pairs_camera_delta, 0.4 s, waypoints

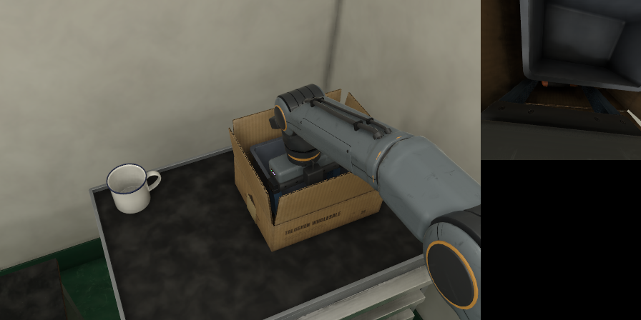R 141 108 997, 13 71 69, 91 -36 20, 114. Camera 858, -2 -68 -73

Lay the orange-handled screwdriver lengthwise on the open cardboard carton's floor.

position x=-2 y=-89 z=-92 rotation rx=+11.9 ry=-4.1 rz=+4.2
